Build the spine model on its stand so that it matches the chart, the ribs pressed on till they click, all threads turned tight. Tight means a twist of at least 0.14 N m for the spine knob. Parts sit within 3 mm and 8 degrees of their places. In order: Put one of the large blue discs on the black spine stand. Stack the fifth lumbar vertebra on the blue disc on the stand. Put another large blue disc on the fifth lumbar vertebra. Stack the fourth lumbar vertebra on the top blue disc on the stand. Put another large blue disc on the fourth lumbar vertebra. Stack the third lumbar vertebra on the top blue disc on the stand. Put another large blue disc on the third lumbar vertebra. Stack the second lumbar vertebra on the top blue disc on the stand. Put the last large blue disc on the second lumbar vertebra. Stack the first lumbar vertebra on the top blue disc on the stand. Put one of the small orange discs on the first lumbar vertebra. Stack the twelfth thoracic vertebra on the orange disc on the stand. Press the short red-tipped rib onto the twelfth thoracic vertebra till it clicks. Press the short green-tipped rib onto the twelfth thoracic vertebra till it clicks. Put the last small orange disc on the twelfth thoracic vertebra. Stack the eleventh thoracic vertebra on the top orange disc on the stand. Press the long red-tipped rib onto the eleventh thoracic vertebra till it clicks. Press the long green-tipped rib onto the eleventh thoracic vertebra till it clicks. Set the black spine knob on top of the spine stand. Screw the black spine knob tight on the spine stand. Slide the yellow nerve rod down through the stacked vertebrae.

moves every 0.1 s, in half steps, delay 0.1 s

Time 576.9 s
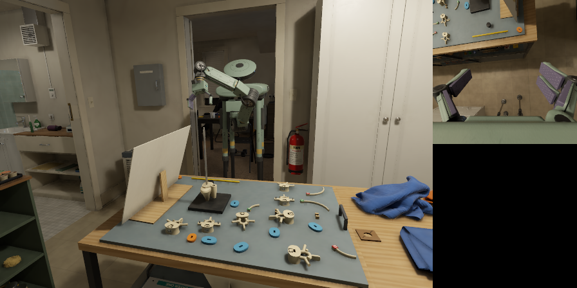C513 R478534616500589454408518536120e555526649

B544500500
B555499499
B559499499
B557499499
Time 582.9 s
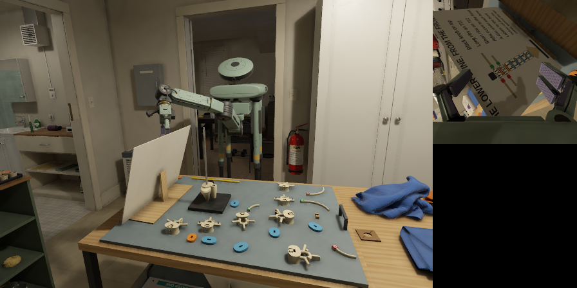C513 R442560526513577437488564576120e511541603

R477524503506526477500
R489512503503514489500
R496504501501506496500
hold
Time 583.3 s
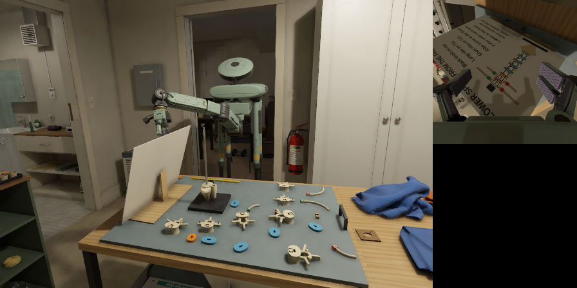C513 R439563526513577438505562578120e508543604

hold
R504498516501496507494
R511496537503490514481
R520492559506482523500
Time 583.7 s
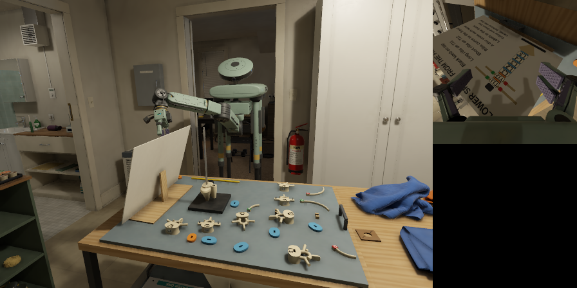C513 R440563529511578439499562579113e511542603

R527490575508478528474
R535486581510474533500
R546484581513470533477e576498495
R559480579514466534500e579502495
